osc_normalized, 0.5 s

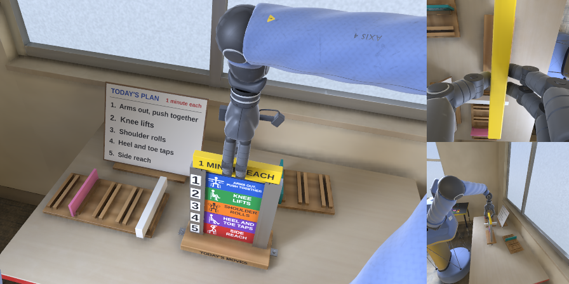R 620 -175 320, -1 0 -100, -100 2 1, 15, tips 0 -18 176, 15 20 177, -15 19 178. Camera 19 -217 900, 75 13 -65, 20 -98 5

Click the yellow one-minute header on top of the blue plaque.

[-0.008, -0.001, 0.254, 0.007, -0.032, 0.000, 0.65, 0.000, -0.203, 0.078, 0.000, 0.163, 0.048, 0.000, 0.174, 0.052]
